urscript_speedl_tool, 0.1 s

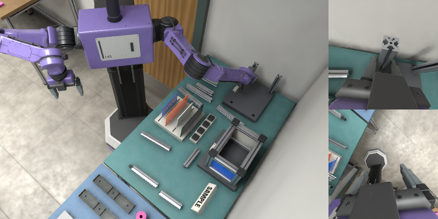R -398 896 648, 0 100 0, -99 0 -15, 94. L 512 1137 967, 47 65 60, 79 0 -62, 38. Base. Camera 1239, 1 84 54, 100 -1 0

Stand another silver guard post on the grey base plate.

speedl(in_tool([0.000, 0.000, 0.000, 0.00, 0.00, 0.00]), a=5) # right
rq_move(0) # right
speedl(in_tool([0.064, 0.000, -0.052, 0.00, 0.00, 0.00]), a=5) # left
rq_move(153) # left
set_base([0.000, 0.000, 0.00])
